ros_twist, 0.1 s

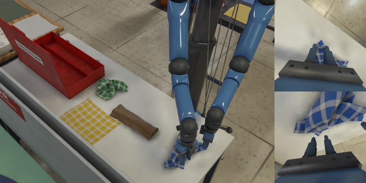R 630 -158 67, 11 6 -99, -51 86 0, 28. L 526 -37 51, 0 0 -100, 94 -33 0, 27. Base. Camera 1374 -416 1305, -69 1 -72, -1 100 3

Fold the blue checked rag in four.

right_twist: {linear: {x: 0.010, y: 0.000, z: -0.013}, angular: {x: 0.00, y: 0.00, z: 0.00}}
right_gripper: {position: 0.028}
left_twist: {linear: {x: -0.002, y: 0.001, z: -0.009}, angular: {x: 0.00, y: 0.00, z: 0.00}}
left_gripper: {position: 0.027}
cmd_vel: {linear: {x: 0.000, y: 0.000}, angular: {z: 0.00}}
